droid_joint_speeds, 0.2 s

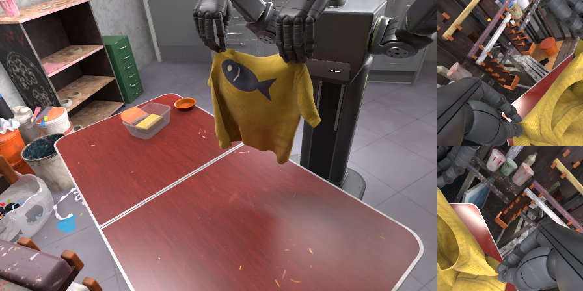R joints 138 20 -113 74 113 -70 36, 577 -61 437, -1 0 -100, 97 25 -1, 0, tips 12 36 104, 18 42 105, 3 42 105, -11 38 102, -23 40 92. L joints 139 25 -114 76 113 -69 33, 577 94 436, -1 0 -100, -97 24 1, 0, tips 13 -36 105, 18 -47 105, 3 -39 106, -11 -38 102, -23 -40 92. Torso joints 572. Base. Camera 1035 291 619, -60 -52 -60, -59 80 -10

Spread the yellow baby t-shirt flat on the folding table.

[0.14, 0.24, -0.18, 0.81, -0.22, 0.29, 0.50, 1.00, 0.000, 0.000, 0.000, 0.000, 0.000, 0.000, 0.000, 0.000, 0.000, 0.000, 0.000, 0.000, 0.000, 0.000, 0.000, 0.05, 0.28, -0.06, 0.78, -0.30, 0.19, 0.50, 1.00, 0.000, 0.000, 0.000, 0.000, 0.000, 0.000, 0.000, 0.000, 0.000, 0.000, 0.000, 0.000, 0.000, 0.000, 0.000, 0.001, 0.000, 0.000, 0.00]
